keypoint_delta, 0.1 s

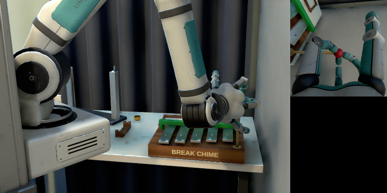R 263 259 963, 58 9 81, 71 -55 -44, 20, tips 0 -18 132, 96 -31 142, 11 15 133, -11 15 132, -89 -29 145. Base. Camera 448, -1 25 97, 100 2 0

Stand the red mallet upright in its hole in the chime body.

R500508500511490493489505506t500507495i500500500m496495496r503494496l500500500 B500500500
